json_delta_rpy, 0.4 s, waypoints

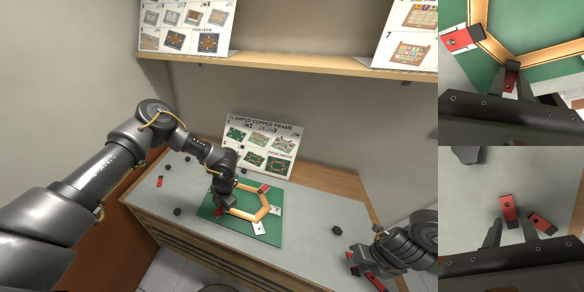R 302 -465 32, 0 0 -100, -18 -98 0, 36. L 454 24 59, 0 1 -100, -70 -72 0, 23. Base. Camera 134 8 691, 76 8 -65, 10 -99 0

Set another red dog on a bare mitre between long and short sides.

{"right": {"position": {"x": 0.1, "y": 0.4, "z": -9.8}, "rotation": {"roll": 0.0, "pitch": -0.1, "yaw": 0.7}}, "left": {"position": {"x": 0.1, "y": -0.4, "z": -10.9}, "grip": 0.00}}
